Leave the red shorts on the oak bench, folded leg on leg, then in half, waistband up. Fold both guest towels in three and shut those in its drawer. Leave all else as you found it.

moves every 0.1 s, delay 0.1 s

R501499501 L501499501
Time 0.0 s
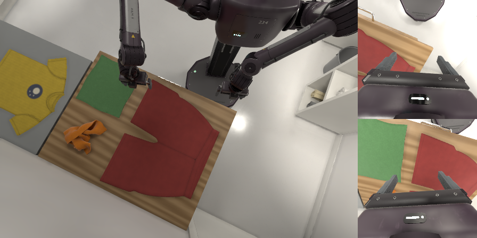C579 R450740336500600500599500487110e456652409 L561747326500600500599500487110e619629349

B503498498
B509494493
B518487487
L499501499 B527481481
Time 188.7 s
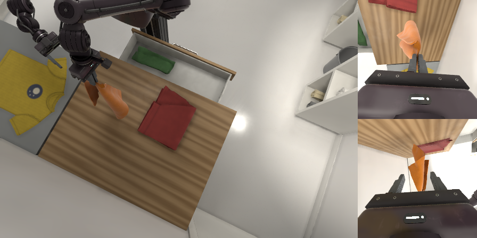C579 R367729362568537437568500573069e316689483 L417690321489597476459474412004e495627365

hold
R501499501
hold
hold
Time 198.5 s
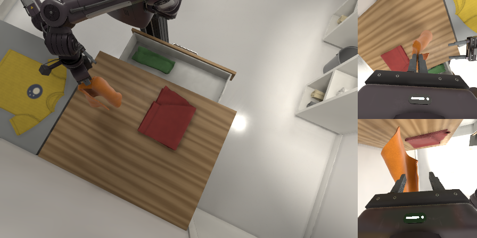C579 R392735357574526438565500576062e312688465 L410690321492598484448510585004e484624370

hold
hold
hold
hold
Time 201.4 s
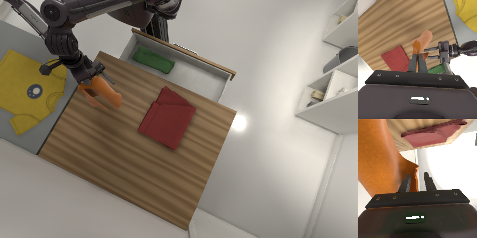C579 R416740335574526438565500576036e317690427 L410690321492598484448510585004e484624370

hold
hold
hold
hold
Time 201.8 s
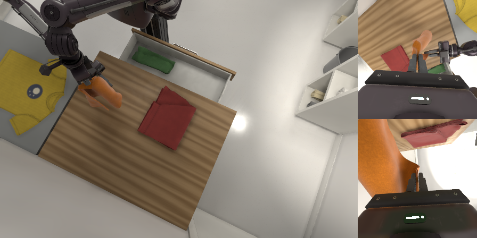C579 R416740334574526438564500577003e317690427 L410690321492598484448510585004e484624370

hold
hold
R501499501
hold
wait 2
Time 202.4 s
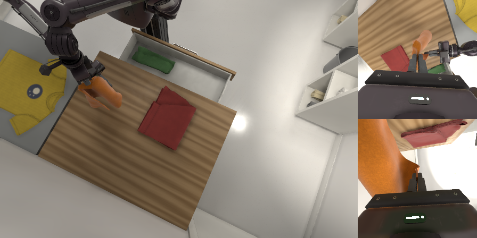C579 R416740335574526438564500577003e317690427 L410690321492598484448510585004e484624370

hold
R500500501
hold
hold
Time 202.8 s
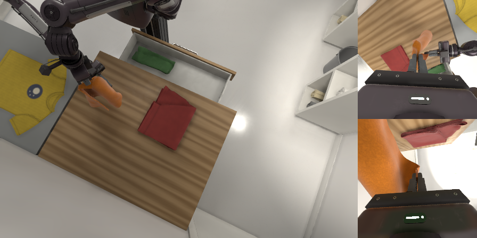C579 R416740335574526438564500577003e317690427 L410690321492598484448510585004e484624370

hold
hold
hold
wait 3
Re500506501
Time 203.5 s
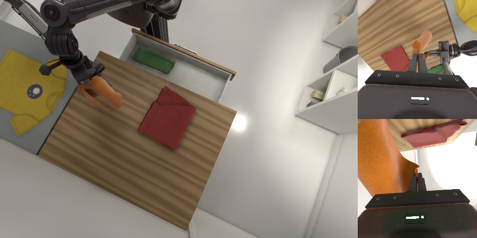C579 R416740335574526438564500577003e317690427 L410690321492598484448510585004e484624370

Re498514506
Re499519507
Re499520508
Re500521508
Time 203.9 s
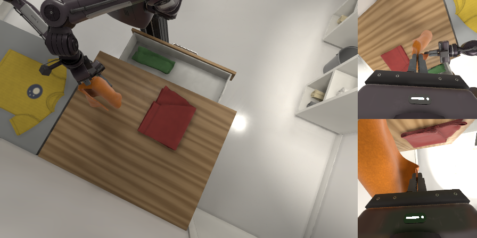C579 R416740335574526438564500577003e316698431 L410690321492598484448510585004e484624370

Re501520507
R498499501500500501500e500513507 L501499500500498500500
R491498501501499503500 L501499499501495501500
R484496502503499504500 L501500498501491501500
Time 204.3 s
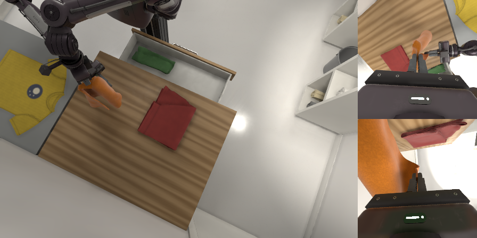C579 R415740335574527438564500577003e315703434 L410690321493598484446509584004e484624370

R478494502505498506500 L501500496501487502500
R475492502506498508500 L501500495502484502500
R474492502507498508500 L501500495502483502500
R476493502507497508500 L501500495502483502500
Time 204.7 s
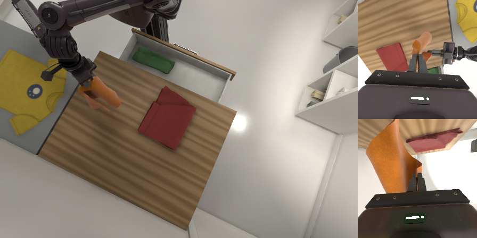C579 R406738335572537442563501578003e314697438 L410690319493599485432506573004e482625368

R477492501506497508500 L501500495502483503500
R478491500506498508500 L501500494502483503500
R479491500506498509500 L502500494502483502500e491501499
R481491499506497509500 L502500495501483502500e490500502
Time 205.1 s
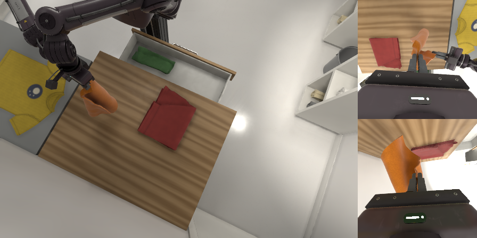C579 R395735336569551448560500580003e313690439 L410690316493599487415501553004e481627366

R482491499506497509500e503481489 L501500495501483502500e491503498
R483490498506498509500 L501501494502483502500e490504496
R483489497506498509500 L502502494502483501500e489502499
R484489497506497509500 L502502495502483501500e489503499
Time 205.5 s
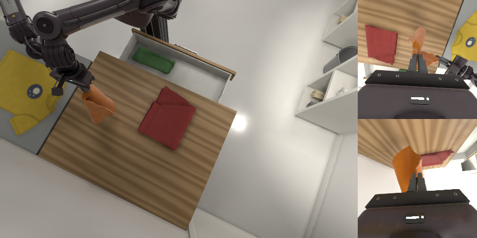C579 R386731335563564456557500582003e314682436 L409691314494599488404498529004e478627366

R483487497506497509500 L501501495502483502500e490505496
R484486497506497509500 L501502495502484502500e489505496
R485486496506497509500 L502503494502483501500e488504498
R486486496506497510500 L502504494502483501500e487504497
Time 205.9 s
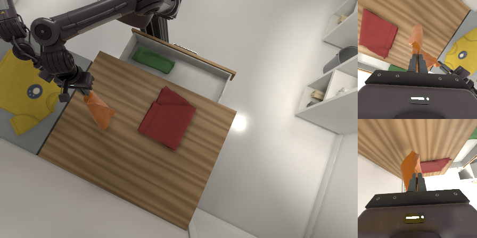C579 R378726333555575465554500584003e317674431 L409692311495599490400495504004e475628365

R486486496505498510500 L501504495502483501500
R488487495505498510500 L501504495502483501500
R489488495505497509500 L501504495502483501500e487506497
R491487494505498509500 L502504494502483501500e487505499
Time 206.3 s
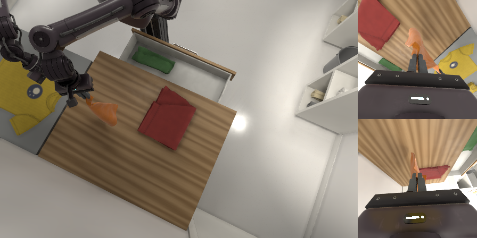C579 R371720331545585473551500586003e322664424 L409694308496600492403495478004e471630364

R493488494505498510500 L502504494502484501500e488506497
R495489494505498510500e529473479 L501505495502483501500e488506497
R496489493505498509500e532472482 L501506495502483500500e487507497
R495489493504498509500e534474482 L502506495501483500500
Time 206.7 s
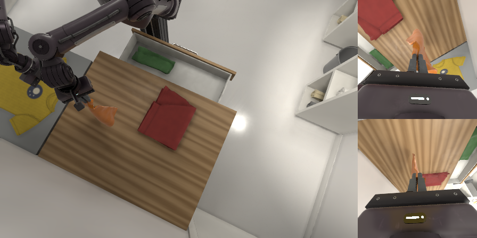C579 R367715327532593483547500588003e336651414 L409696304497600495413495451004e467632363

R494490494504498510500e536479481 L501506494501483500500
R494490494505498510500e536487479 L501507494502483500500e487510496
R495490494505498509500e537493477 L501507495502483500500e488509497
R496491495504499509500 L501508495501483500500e488510495
